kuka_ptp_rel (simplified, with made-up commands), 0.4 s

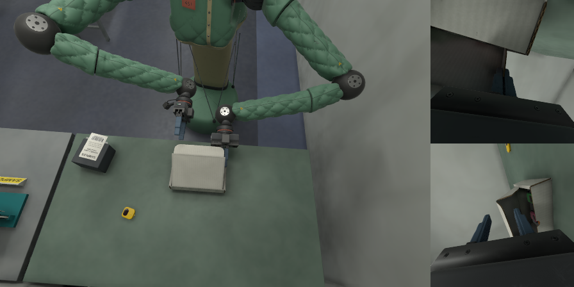R joints 100 19 -125 126 1 -95 38, 707 49 144, 98 11 -15, -16 9 -98, 50. L joints 69 55 -93 125 -12 -80 101, 776 247 103, 97 16 -20, -18 98 -5, 2. Torso joints 583. Base. Camera 1051 251 922, -40 -6 -92, -21 98 2

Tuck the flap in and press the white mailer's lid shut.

R: PTP_REL {A1 6.39, A2 -6.06, A3 -5.45, A4 -1.16, A5 4.14, A6 -0.48, A7 -27.24}
L: PTP_REL {A1 0.15, A2 -0.04, A3 0.07, A4 0.09, A5 0.21, A6 -0.10, A7 -0.18}
L: GRIP(0.4)
SET_torso({t1 -2.1})
